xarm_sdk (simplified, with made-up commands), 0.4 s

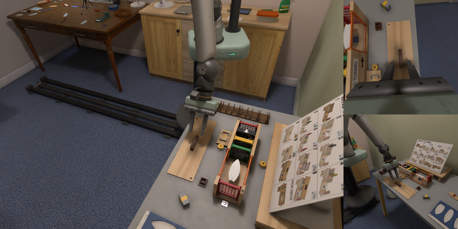R 664 -102 63, 43 -18 -89, -38 -92 0, 35. Base. Camera 1229 -146 671, -73 -6 -68, -2 100 -6
arm.set_servo_cartesian([663.9, -102.0, 62.9, 179.9, -27.7, -22.3])
arm.set_gripper_position(268)
base.move(0.0, 0.0, 0.0)

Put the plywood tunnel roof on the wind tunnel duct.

arm.set_servo_cartesian([671.5, -105.8, 47.0, 179.6, -28.1, -22.7])
base.move(-0.1, -0.2, 0.0)
